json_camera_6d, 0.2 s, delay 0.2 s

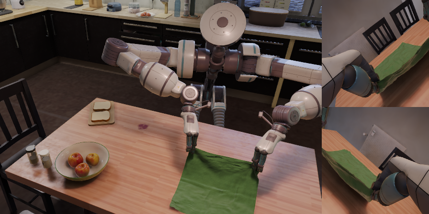R 138 196 1214, -4 94 35, -8 34 -94, 0, tips 21 52 153, 31 63 155, 8 56 151. L 416 256 1124, -14 91 39, 60 -23 76, 0, tips 21 -53 153, 31 -66 155, 5 -60 155. Camera 937, 2 -85 -53
{"right": {"position": [0.138, 0.196, 1.214], "rotation": [0.996, 0.066, -0.064, -0.083, 0.343, -0.936], "gripper": 0.000, "thumb": [0.021, 0.052, 0.153], "index": [0.031, 0.063, 0.155], "middle": [0.008, 0.056, 0.151]}, "left": {"position": [0.416, 0.256, 1.124], "rotation": [-0.785, -0.342, 0.516, 0.603, -0.233, 0.763], "gripper": 0.000, "thumb": [0.021, -0.053, 0.153], "index": [0.031, -0.066, 0.155], "middle": [0.005, -0.060, 0.155]}}

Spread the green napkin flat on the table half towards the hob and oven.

{"right": {"position": [0.161, 0.206, 1.288], "rotation": [1.000, 0.023, 0.004, -0.005, 0.371, -0.929], "gripper": 0.000, "thumb": [0.027, 0.091, 0.133], "index": [0.027, 0.034, 0.140], "middle": [0.007, 0.050, 0.147]}, "left": {"position": [0.438, 0.265, 1.198], "rotation": [-0.731, -0.374, 0.571, 0.669, -0.228, 0.708], "gripper": 0.000, "thumb": [0.027, -0.093, 0.133], "index": [0.028, -0.039, 0.141], "middle": [0.007, -0.047, 0.146]}}
